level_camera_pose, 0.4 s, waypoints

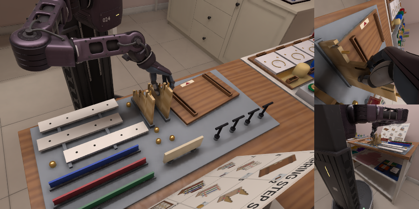R 51 502 548, 14 86 -49, 86 14 49, 8, tips 14 32 105, 18 46 103, 3 57 105, -10 46 101, -23 60 92. Base. Camera 1399, 5 72 69, 100 -8 0
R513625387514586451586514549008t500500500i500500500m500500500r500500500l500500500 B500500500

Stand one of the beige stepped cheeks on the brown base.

R529615395515585450586514549000t502522491i499481489r500499499
